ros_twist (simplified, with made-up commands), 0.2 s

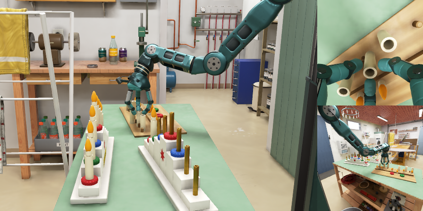R 593 -71 76, 0 0 -100, -72 -70 0, 28, tips 0 -22 152, 20 11 152, -20 11 152. Base. Camera 343 1350 479, 11 -96 -25, -99 -12 1

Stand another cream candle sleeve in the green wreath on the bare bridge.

twist: {linear: {x: 0.000, y: -0.002, z: -0.037}, angular: {x: 0.00, y: 0.00, z: 0.00}}
gripper: {position: 0.020}
thumb: {thumb_x: 0.000, thumb_y: 0.022, thumb_z: 0.000}
index: {index_x: -0.014, index_y: -0.008, index_z: 0.000}
middle: {middle_x: 0.012, middle_y: -0.007, middle_z: 0.000}
cmd_vel: {linear: {x: 0.000, y: 0.000}, angular: {z: 0.00}}
